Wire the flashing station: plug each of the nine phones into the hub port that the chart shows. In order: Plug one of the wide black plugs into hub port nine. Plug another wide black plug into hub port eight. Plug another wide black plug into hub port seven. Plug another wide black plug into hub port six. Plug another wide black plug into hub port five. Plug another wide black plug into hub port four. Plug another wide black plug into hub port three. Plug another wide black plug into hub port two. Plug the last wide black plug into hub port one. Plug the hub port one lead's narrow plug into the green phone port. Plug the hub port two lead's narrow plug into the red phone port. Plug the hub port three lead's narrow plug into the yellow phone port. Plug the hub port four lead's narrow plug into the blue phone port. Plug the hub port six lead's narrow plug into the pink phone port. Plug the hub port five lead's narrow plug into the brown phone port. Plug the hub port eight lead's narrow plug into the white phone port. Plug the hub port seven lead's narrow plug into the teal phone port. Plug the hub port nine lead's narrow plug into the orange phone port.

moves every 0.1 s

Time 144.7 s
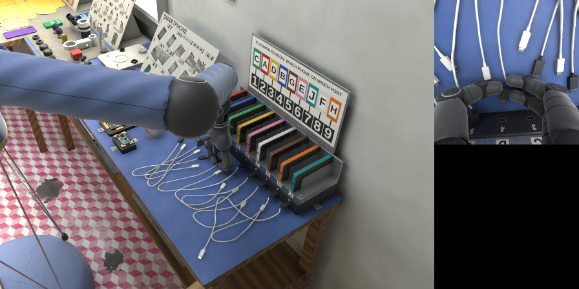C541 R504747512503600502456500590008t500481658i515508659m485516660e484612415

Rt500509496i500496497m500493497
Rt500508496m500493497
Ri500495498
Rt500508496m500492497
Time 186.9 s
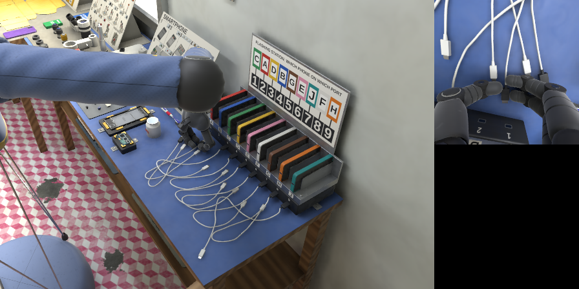C541 R483747536502600503426500567008t500481658i515506660m485516659e486613436

Rt500501500i500501500
Rt500505499i500499499m500498500
Rt500508497i500497498m500495498
Rt500509496i500494497m500493497
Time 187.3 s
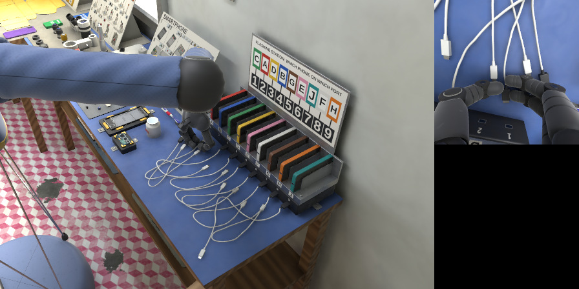C541 R484747535502600503426500567005t500483658i515505659m485516660e486613436

Rt500508496
Rt500508496m500493497
Ri500495498
hold
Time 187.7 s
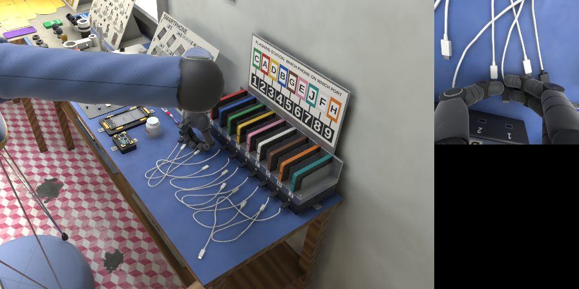C541 R484747535502600503426500567003t500484658i515504659m485516659e486613436

Rm500492498
Ri500495497
Rt500509496m500492497
R499497500
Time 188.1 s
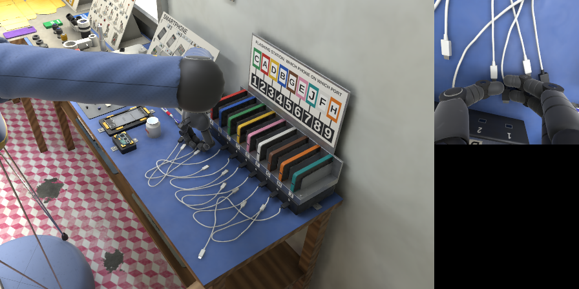C541 R484746535502600503426500567003t500484659i515504659m485516660e486613436

R500488500
R504480498500501500500e500488496
R512478494499504498500t500506497i500496499m500494498
R517484492499506497500t500504497i500498499m500495498
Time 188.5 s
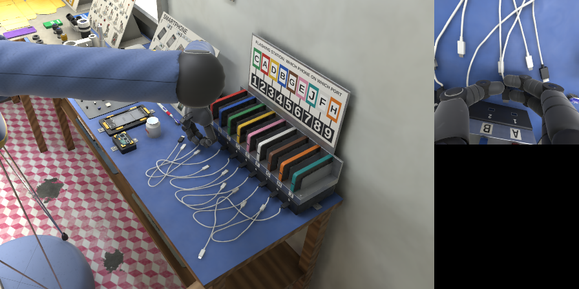C541 R487740534504600502428501570003t500484659i515504660m485516660e486608435

R515498493499504498500
R510506495t500505497m500495498
hold
R500500500
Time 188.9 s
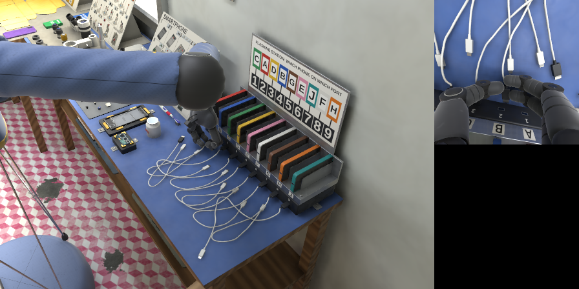C541 R491741532505600501430502571003t500484659i515504660m485516660e486609433

R499498500
R499498500
R500498500500502499500
R501497502500507499500
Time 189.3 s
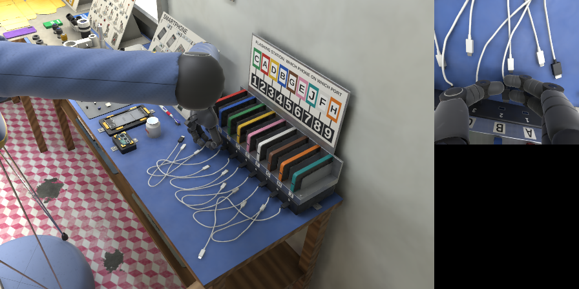C541 R491741532506600501432503573003t500484659i515504660m485516660e486609433

R502497504501512499500
R503497505501514500500i500497498
R504497505501513500500t500507497i500496498m500494498
R504497505t500508496m500493497
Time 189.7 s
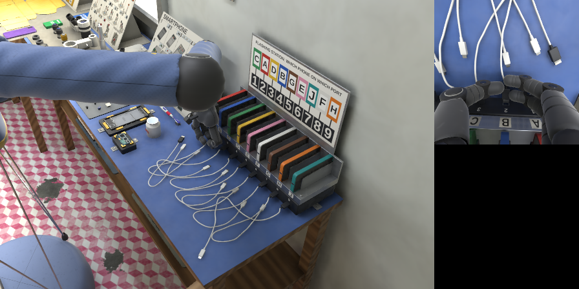C541 R493740534506600502446502584003t500484659i515504659m485516660e486610434

R504498504i500495498
Rt500505497i500497499m500495498
R501499501
Rm500494498
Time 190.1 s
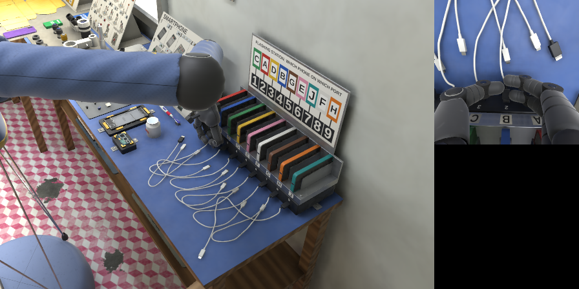C541 R495740535506600502446502584003t500484659i515504660m485516661e486610435

R499498501
hold
hold
R498498500497500496500
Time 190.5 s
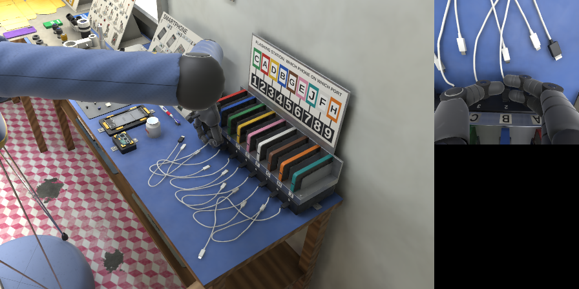C541 R495740535507600501446502584003t500484659i515504660m485515661e486610435

R497498500494500493500e502494520
R496498501493499492500t500506497i500496498
R498498501494498492500i500497498
R498497501496499495500t500507496i500496498m500494497
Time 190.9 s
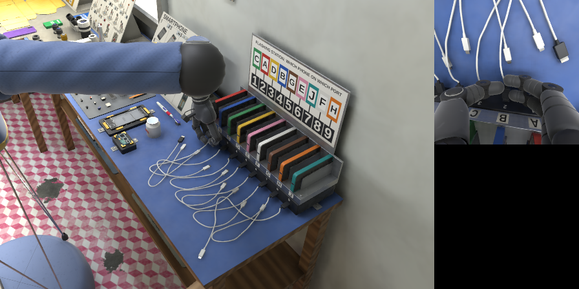C541 R494740535517598494446515583003t500484660i515503660m485515661e487608443

Rt500506497
hold
hold
R499501502i500497498
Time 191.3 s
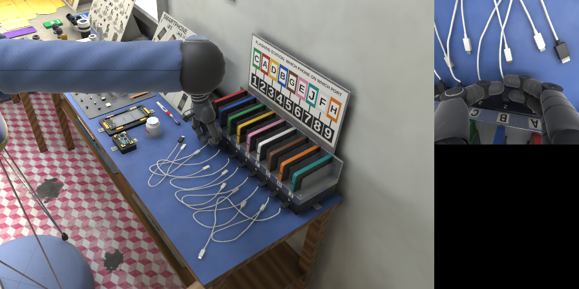C541 R494740535518598493446516583002t500484660i515503660m485515661e487608445

R500502502
R501502502
R501500502
hold
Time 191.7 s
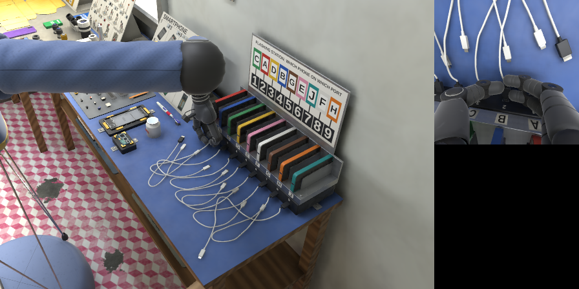C541 R495741536518598492446516583002t500484660i515503660m485515661e487609446

hold
R492499500501499502500
R485500499503498504500
R481501501504498506500
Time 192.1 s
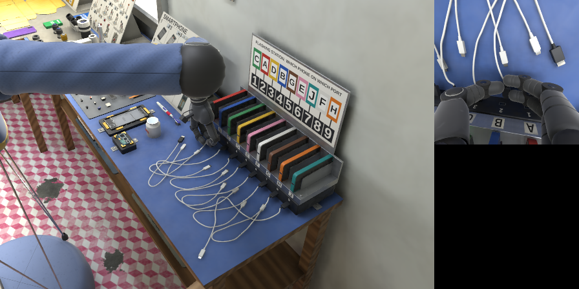C541 R492742536515599494445513582002t500484660i515503659m485515661e487609444

R479501504505497508500t500507495i500496498
R480502507504497508500
R481504507503498506500t500508495m500493497
R484506507503499504500i500496498e500505500
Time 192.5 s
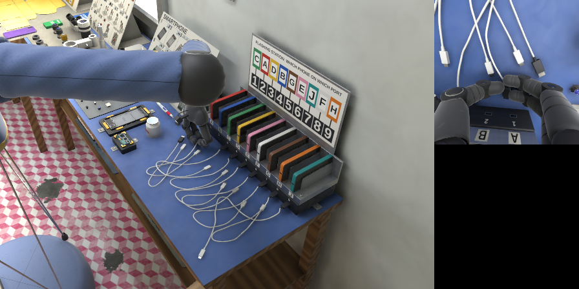C541 R483744538505600501441502581002t500484660i515502659m485515661e487612441

R488506505502499503500e499506499
R493503503t500509494i500495497m500492496e500506499
Re500503500
hold
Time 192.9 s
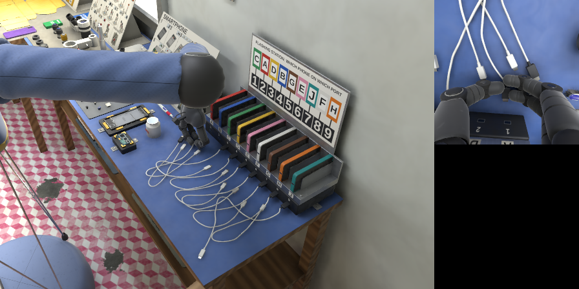C541 R481745539503600502440500580002t500484659i515502660m485515660e487613441

Rt500510494i500494496m500491496
hold
hold
Ri500495496
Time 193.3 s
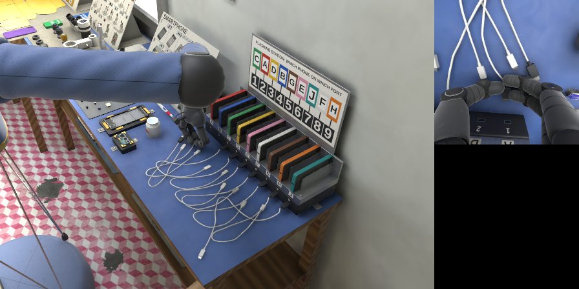C541 R481745539503600502440500580001t500484659i515502660m485515660e487613441

Rt500504496i500503498m500496497
Rt500497499i500513500m500502499
Rt500493501i500518502m500505500
Rt500492501i500516502
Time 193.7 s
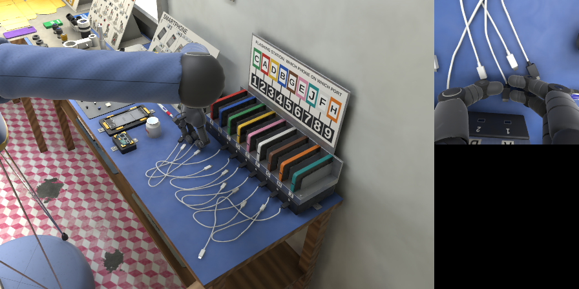C541 R481745539503600502440500580013t500481659i515514659m485518660e487613441

Rt500495500
Rm500502500
Rt500501500
Rt500501500
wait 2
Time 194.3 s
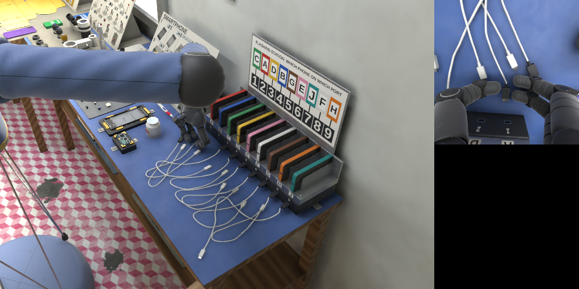C541 R481745539503600502440500580020t500478659i515520660m485521660e487613441

R500500499500494500500
R501501499500489500500
R501502499500491500500
R499502500
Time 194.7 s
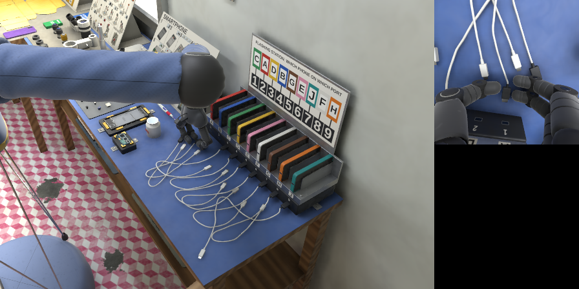C541 R482746539502600502432500574020t500478658i515521660m485521660e487613440

hold
hold
hold
Rt500505500i500496501m500495500
hold
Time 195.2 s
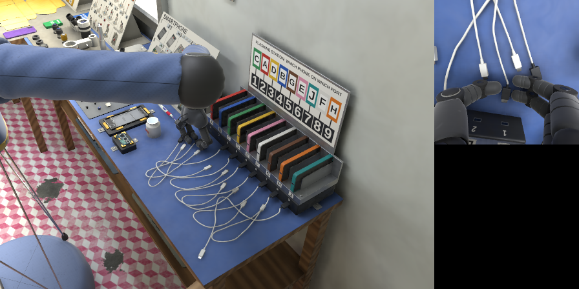C541 R482746539502600502432500573018t500479658i515520660m485520660e487613440

Rm500495500
Rt500503500i500495500m500495500
Rt500498500i500495500m500500499
Ri500495500m500501500
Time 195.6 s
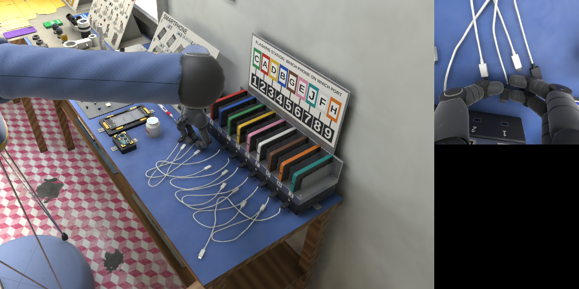C541 R482747539502600502432500573009t500482658i515513660m485516660e487613440

Ri500495500
Ri500495500
Rt500501500i500499500
Rt500504499i500499499m500497499
